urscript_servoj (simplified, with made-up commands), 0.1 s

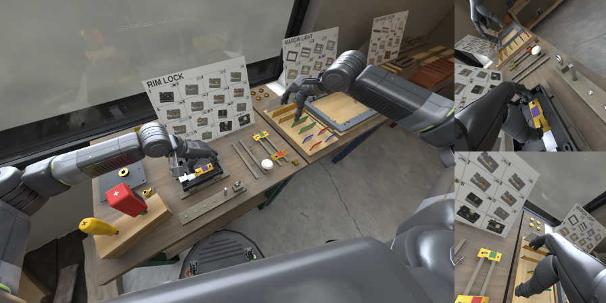R joints 81 71 -72 106 67 -66 36, 517 -356 170, -1 0 -100, 100 3 -1, 88, tips 15 -5 124, 24 98 126, 6 98 126, -10 40 66, -21 39 60. L joints 71 36 -83 112 69 -54 4, 401 9 51, -2 1 -100, -31 95 1, 66, tips 15 -6 124, 23 -87 125, 7 -87 125, -10 -41 65, -21 -39 59. Torso joints 258. Base. Head -11 51. Camera 101 -17 556, 56 -12 -82, -20 -98 1
right: servoj([1.4086, 1.2378, -1.2497, 1.8512, 1.1687, -1.1505, 0.6257])
right: rq_move(22)
right: set_thumb([0.015, -0.005, 0.124])
right: set_index([0.024, 0.098, 0.126])
right: set_middle([0.006, 0.098, 0.126])
right: set_ring([-0.010, 0.040, 0.066])
right: set_little([-0.021, 0.039, 0.060])
left: servoj([1.2399, 0.6280, -1.4434, 1.9543, 1.2067, -0.9502, 0.0615])
left: rq_move(79)
left: set_thumb([0.015, -0.006, 0.124])
left: set_index([0.023, -0.087, 0.125])
left: set_middle([0.007, -0.087, 0.125])
left: set_ring([-0.010, -0.041, 0.065])
left: set_little([-0.021, -0.039, 0.059])
set_torso([0.258])
set_base([0.000, 0.000, 0.0000])
set_head([-0.1997, 0.8851])

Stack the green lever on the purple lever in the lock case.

right: servoj([1.3830, 1.2362, -1.2465, 1.8147, 1.2629, -1.0701, 0.4205])
right: rq_move(23)
right: set_thumb([0.015, -0.004, 0.124])
right: set_index([0.024, 0.097, 0.126])
right: set_middle([0.006, 0.097, 0.126])
right: set_ring([-0.010, 0.041, 0.066])
left: servoj([1.2408, 0.6283, -1.4429, 1.9545, 1.2079, -0.9510, 0.0613])
left: rq_move(80)
left: set_ring([-0.010, -0.040, 0.066])
set_base([0.000, 0.000, 0.0002])
